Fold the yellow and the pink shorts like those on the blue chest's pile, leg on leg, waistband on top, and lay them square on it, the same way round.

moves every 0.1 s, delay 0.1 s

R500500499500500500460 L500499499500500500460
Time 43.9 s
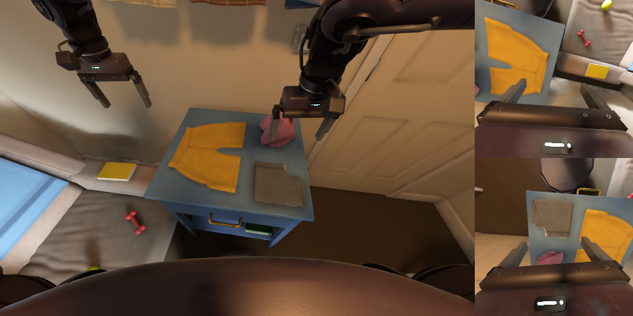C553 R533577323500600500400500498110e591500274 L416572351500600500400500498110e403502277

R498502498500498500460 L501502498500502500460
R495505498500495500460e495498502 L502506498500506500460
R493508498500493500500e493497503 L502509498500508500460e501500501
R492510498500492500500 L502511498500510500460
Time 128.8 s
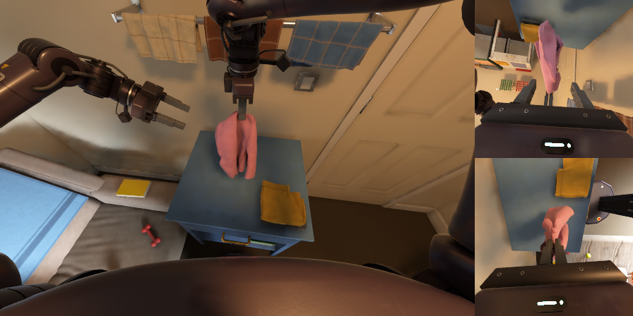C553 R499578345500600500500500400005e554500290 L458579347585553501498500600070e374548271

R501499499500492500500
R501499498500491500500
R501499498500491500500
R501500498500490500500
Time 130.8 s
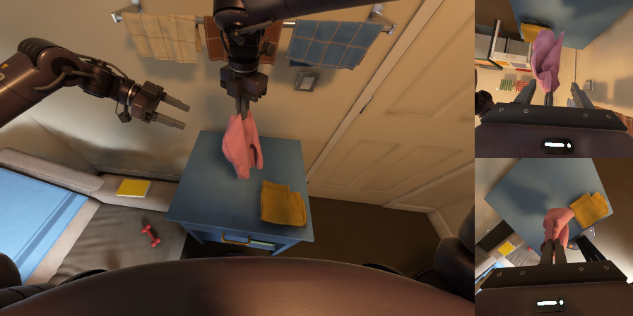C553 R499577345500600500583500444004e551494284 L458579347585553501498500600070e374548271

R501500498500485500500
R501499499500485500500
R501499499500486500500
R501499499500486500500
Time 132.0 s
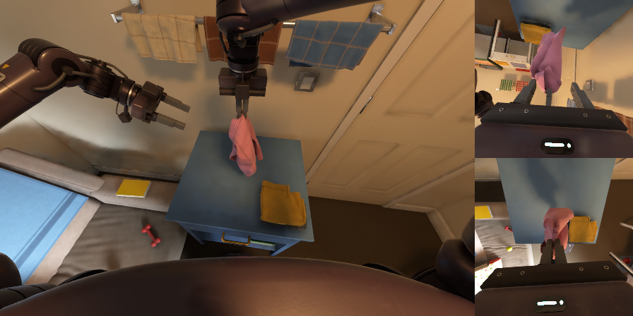C553 R499578345500600500600500499004e550493283 L458579347585553501499500600070e374548271

R502499499500492500500
R501499499500493500500
hold
hold
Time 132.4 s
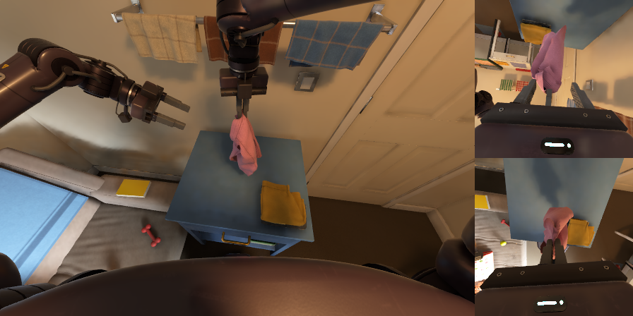C553 R499578345500600500600500510004e549493283 L458579347585553501498500600070e374548271

hold
R502499498
hold
hold
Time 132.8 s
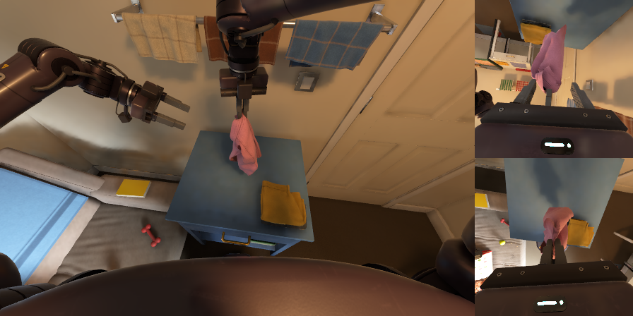C553 R499578345500600500600500510004e550493282 L458579347585553501498500600070e374548271

hold
hold
hold
hold
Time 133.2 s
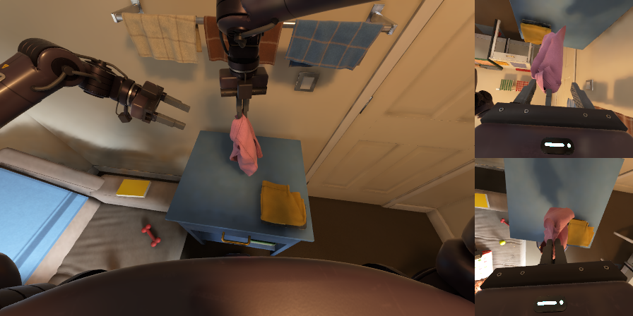C553 R499578345500600500600500510004e550493282 L458579347585553501499500600070e374548271

R501499499500496500500 L503499498500500500460
R501499499500494500500 L505500497500500499460
R501499498501493501500 L507500495500500499460
R502499498501491501500e501504504 L507499495500500499500
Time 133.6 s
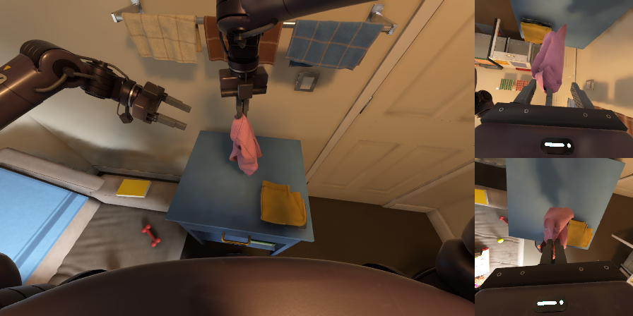C553 R499578345500600500598500517004e550493282 L459580346585552501499500600058e374549270

R502499498500490500500 L508499495500499498470
R501500499500490500500 L509500495
R501499499500489500500 L508500494500500498500
R501499498500488500500 L508500494501500497500
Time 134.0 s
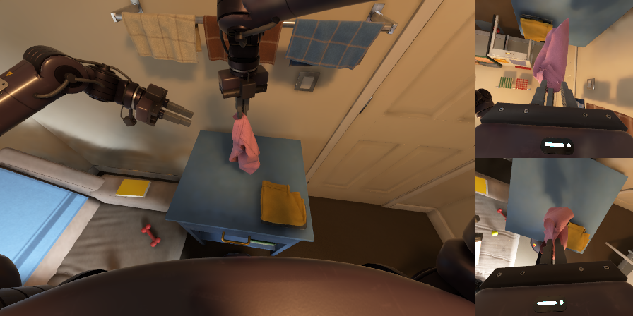C553 R499577345500600500595500533004e550493282 L462579344587550502498500600028e373550269

R501499498500488500500e499503505 L510500493501500497500
R502499498500487500500 L510500494500500498500
R502499499500487500500 L510500494500500498500
R502500499500487500500 L510500494500500497500
